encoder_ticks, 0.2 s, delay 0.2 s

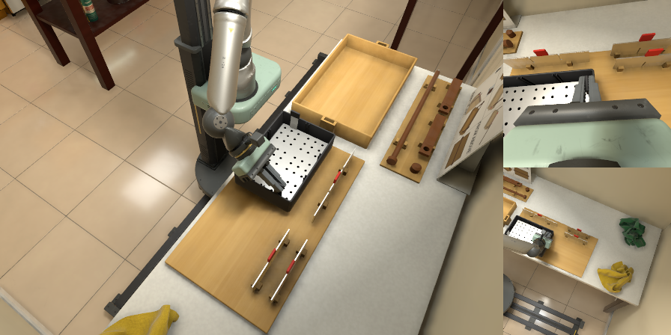R joints 43 19 -19 113 -102 -51 -115, 447 -384 96, 79 1 -61, 1 -100 -1, 6. Torso joints 419. Base. Camera 642 -803 851, -31 47 -83, 83 55 0
2542,2261,1836,3336,892,1470,738,6,419,0,0,2048

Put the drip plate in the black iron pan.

2542,2265,1836,3338,893,1470,735,0,419,0,0,2048
